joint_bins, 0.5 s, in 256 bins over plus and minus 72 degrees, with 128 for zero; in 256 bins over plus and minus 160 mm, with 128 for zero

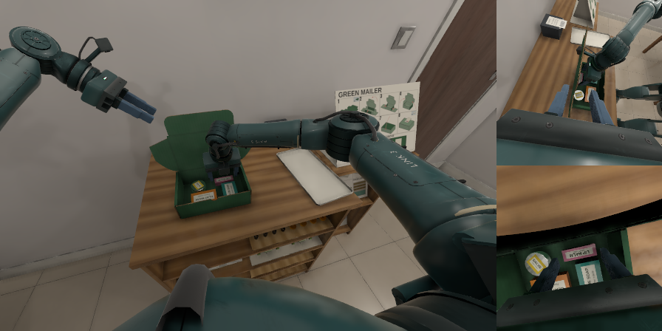R joints 84 17 -97 78 -108 73 -116, 564 -50 50, 26 0 -96, 1 -100 0, 77. L joints 86 27 -57 55 110 -91 -59, 599 119 291, -1 -72 -70, -100 0 0, 39. Torso joints 365. Base. Head -15 42. Camera 110 -22 499, 72 -19 -67, -26 -97 0

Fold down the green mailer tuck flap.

130 136 126 159 123 135 150 161 123 122 126 130 124 137 131 49 127 128 128 128 128 128
